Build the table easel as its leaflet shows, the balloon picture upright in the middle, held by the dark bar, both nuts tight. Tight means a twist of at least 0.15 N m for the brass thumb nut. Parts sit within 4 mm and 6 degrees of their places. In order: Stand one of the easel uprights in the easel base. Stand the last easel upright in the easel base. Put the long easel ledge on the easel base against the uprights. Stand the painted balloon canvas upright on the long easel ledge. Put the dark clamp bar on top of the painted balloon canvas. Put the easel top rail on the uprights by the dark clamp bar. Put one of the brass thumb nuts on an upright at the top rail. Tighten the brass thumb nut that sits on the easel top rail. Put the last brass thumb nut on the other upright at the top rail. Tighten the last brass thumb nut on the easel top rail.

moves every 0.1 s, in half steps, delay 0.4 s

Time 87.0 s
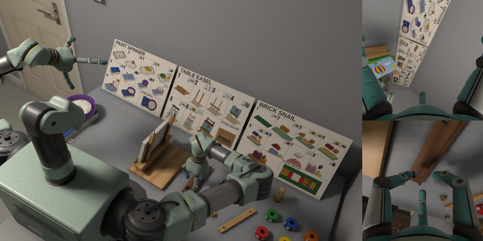C545 R535768430500600500584500445061t500461647i533519647m467519647e569686374 L421673499551557565457452576142t500609627i595445629m406446630e329666441

R500522496
hold
hold
hold
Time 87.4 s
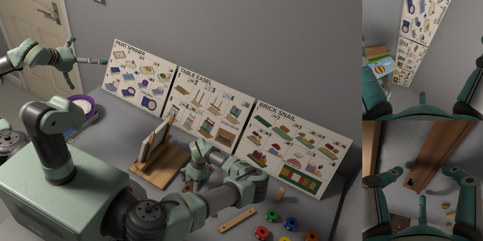C545 R536777430500600500583500445091t500446647i547527647m453527647e568691374 L421673499551557565457452576142t500609627i595445629m406446630e329666441

Rt500507500i495497500m505497500
Rt500512500i490494500m510494500
Rt500512500
Rt500512500i490494500m510494500
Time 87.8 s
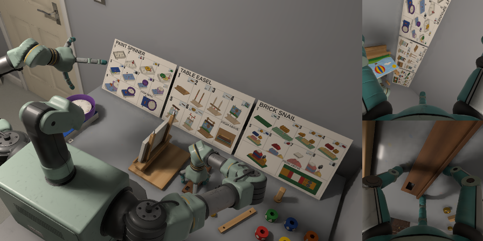C545 R536779430500600500584500445092t500446647i547527647m453527647e568692374 L420673499551557565457452576142t500609627i595445629m406446630e329666441

Rt500512500i490494500m510494500
Rt500509500i489494500m511494500
R500500498t500499500i501500500m511493500
Rt500498499m511492499
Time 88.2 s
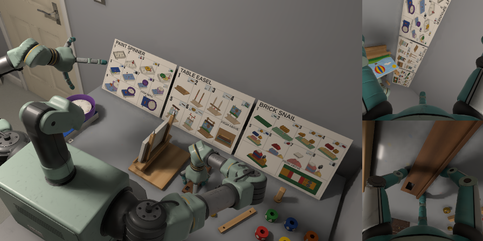C545 R536779430500600500583500445070t500459647i539522647m462522647e568692374 L421673499551557565457452576142t500609627i595445629m406446630e329666441

Rt500507498i496496498m503496498
Rt500519495i484490495m509492495
Rt500527492i474485491m516488492
Rt500528491i476482490m521484490
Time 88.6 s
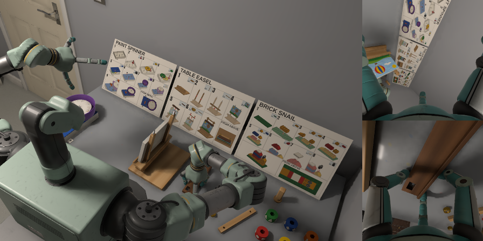C545 R536779430500600500583500445062t500459648i535521647m470519648e568692374 L420673499551557565457452576142t500609627i595445629m406446630e329666441

Ri485482493m517482492 L502496494t500497502i497501502m503501502
R500484498t500525492i495482496m509482494 L517486483491500493500t500489509i489506508m511506508
R500466498i500482497m502481496 L536474470483500481500t500488509i489507508m511506508
R500442498502500502500i490485494m510485494 L561458454468502470500t500488509i489506508m510506508
